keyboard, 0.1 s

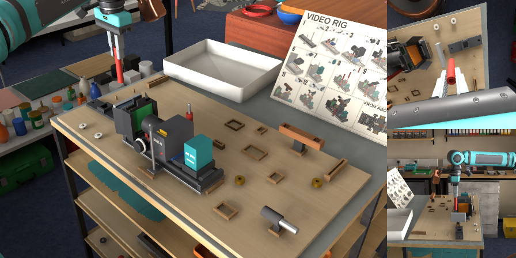R -218 439 1016, -1 100 1, -71 -1 71, 17. Base. Camera 665, -1 57 82, 100 1 0

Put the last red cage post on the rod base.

> d11 r8 s25 x17
